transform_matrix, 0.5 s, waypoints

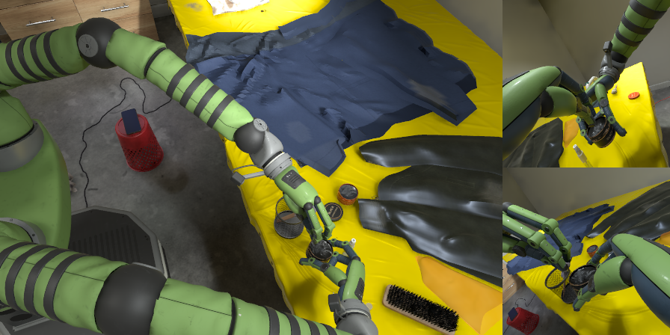R 723 -406 129, -27 79 -56, 94 34 3, 31, tips 13 12 148, 13 79 145, 6 37 67. L 723 -382 184, 19 -56 -81, -34 73 -59, 0, tips 15 -38 145, 23 -51 144, 6 -52 144. Camera 500 -628 889, 18 53 -83, 94 -33 -1
right matrix: -0.216 0.939 -0.268 0.723 0.513 0.343 0.787 -0.406 0.831 0.033 -0.556 0.129; gripper: 0.031; thumb: 0.013 0.012 0.148; index: 0.013 0.079 0.145; middle: 0.006 0.037 0.067
left matrix: -0.921 -0.339 0.193 0.723 -0.387 0.734 -0.558 -0.382 0.048 -0.588 -0.807 0.184; gripper: 0.000; thumb: 0.015 -0.038 0.145; index: 0.023 -0.051 0.144; middle: 0.006 -0.052 0.144

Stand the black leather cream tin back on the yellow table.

right matrix: -0.082 0.995 -0.050 0.724 0.531 0.086 0.843 -0.426 0.843 0.043 -0.536 0.097; gripper: 0.016; thumb: 0.014 0.042 0.147; index: 0.018 0.038 0.131; middle: 0.007 0.036 0.066
left matrix: -0.921 -0.339 0.193 0.686 -0.387 0.734 -0.558 -0.346 0.048 -0.588 -0.807 0.224; gripper: 0.060; thumb: 0.015 -0.001 0.145; index: 0.023 -0.080 0.144; middle: 0.006 -0.081 0.144
